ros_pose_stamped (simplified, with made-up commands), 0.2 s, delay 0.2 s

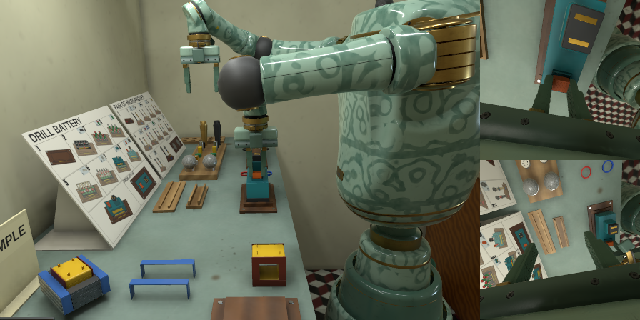R 520 -219 1110, 0 0 -100, -100 1 0, 73. L 362 -58 897, -1 0 -100, -100 0 1, 23. Base. Camera 366 833 1198, 4 -96 -29, -100 -4 -3
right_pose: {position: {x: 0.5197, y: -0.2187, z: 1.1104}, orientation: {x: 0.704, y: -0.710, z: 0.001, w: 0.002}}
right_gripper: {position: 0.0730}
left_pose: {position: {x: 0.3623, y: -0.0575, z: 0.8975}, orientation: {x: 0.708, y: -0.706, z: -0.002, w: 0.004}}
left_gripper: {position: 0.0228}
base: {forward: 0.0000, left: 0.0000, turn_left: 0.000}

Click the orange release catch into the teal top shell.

right_pose: {position: {x: 0.5200, y: -0.2188, z: 1.1102}, orientation: {x: 0.704, y: -0.710, z: 0.001, w: 0.002}}
left_pose: {position: {x: 0.3613, y: -0.0573, z: 0.8838}, orientation: {x: 0.708, y: -0.707, z: -0.002, w: 0.005}}
left_gripper: {position: 0.0001}
base: {forward: 0.0000, left: 0.0001, turn_left: 0.000}
